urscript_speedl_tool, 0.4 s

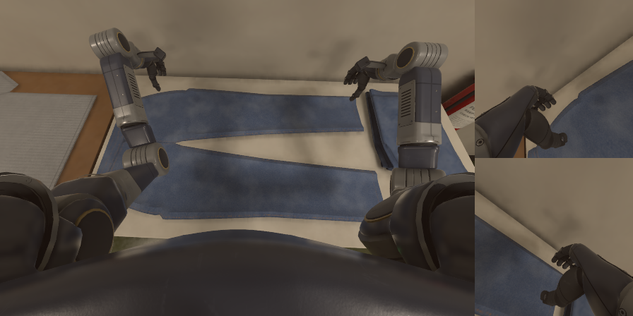R 411 495 492, 0 100 0, 4 0 100, 62, tips 15 9 125, 21 86 126, 4 86 125, -12 86 122, -27 88 110. L -294 502 548, 0 100 0, -5 0 -100, 62, tips 15 -8 125, 21 -86 126, 4 -86 125, -12 -86 122, -27 -88 110. Base. Head 0 66. Camera 1457, 0 91 40, 100 0 0

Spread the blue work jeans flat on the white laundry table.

speedl(in_tool([-0.014, 0.092, 0.096, 0.00, 0.00, 0.00]), a=5) # right
rq_move(89) # right
set_thumb([0.000, 0.000, 0.000]) # right
set_index([0.000, 0.000, 0.000]) # right
set_middle([0.000, 0.000, 0.000]) # right
set_ring([0.000, 0.000, 0.000]) # right
set_little([0.000, 0.000, 0.000]) # right
speedl(in_tool([-0.134, -0.025, 0.083, 0.00, 0.00, 0.00]), a=5) # left
rq_move(87) # left
set_thumb([0.000, 0.000, 0.000]) # left
set_index([0.000, 0.000, 0.000]) # left
set_middle([0.000, 0.000, 0.000]) # left
set_ring([0.000, 0.000, 0.000]) # left
set_little([0.000, 0.000, 0.000]) # left
set_base([0.000, 0.000, 0.000])
set_head([0.00, 0.00])
